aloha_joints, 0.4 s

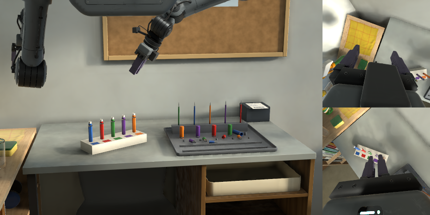R joints 79 48 -111 131 -33 -31 -90, 360 -61 305, 28 49 -83, 87 -49 0, 14. L joints -2 8 9 122 4 -96 -2, 466 368 326, 40 18 -90, 17 -98 -12, 94. Torso joints 696. Base. Camera -1459 81 579, 96 -13 -23, -14 -99 0
[-0.035, 0.139, 0.156, 2.132, 0.068, -1.679, -0.040, 1.00, 1.373, 0.846, -1.945, 2.281, -0.575, -0.542, -1.569, 0.15, 0.696, 0.000, 0.000, 0.000]

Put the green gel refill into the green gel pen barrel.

[-0.035, 0.140, 0.155, 2.131, 0.068, -1.680, -0.039, 1.00, 1.506, 0.941, -1.942, 2.113, -0.818, -0.259, -1.591, 0.15, 0.696, 0.000, 0.000, 0.000]
